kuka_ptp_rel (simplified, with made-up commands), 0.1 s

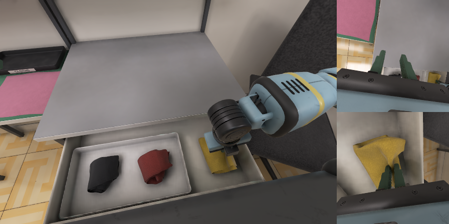R joints 123 44 -110 135 74 -94 93, 360 -230 57, 0 -31 -95, -1 -95 31, 9. L joints 148 70 -89 111 97 -79 43, 542 330 326, 44 -22 -87, -5 -97 22, 36. Torso joints 263. Base. Head -10 55. Camera 228 -12 511, 56 -10 -82, -17 -99 0

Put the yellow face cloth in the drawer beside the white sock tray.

R: GRIP(4.3)
